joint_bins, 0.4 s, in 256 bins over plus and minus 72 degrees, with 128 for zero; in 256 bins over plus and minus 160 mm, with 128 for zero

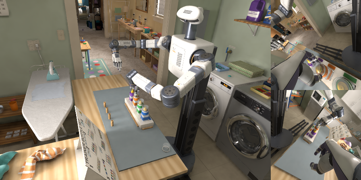R joints 33 71 -29 94 111 -88 -76, 451 -387 227, 0 1 -100, 0 100 1, 16, tips 15 25 124, 15 69 126, 6 43 74, -10 40 66, -22 39 59. L joints 67 23 -82 97 98 -67 -52, 412 -44 165, -1 0 -100, 50 87 0, 37, tips 15 -19 124, 24 -72 125, 6 -71 125, -10 -43 56, -22 -42 51. Torso joints 830. Base. Camera 850 1027 866, -32 -80 -50, -94 35 4

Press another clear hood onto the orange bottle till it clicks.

128 128 128 128 128 128 128 41 128 128 128 128 128 128 128 128 128 128 128 128 128 128 128 126 128 127 126 127 129 126 59 128 128 128 128 128 128 128 128 128 128 128 128 128 128 128 128 128 128 128
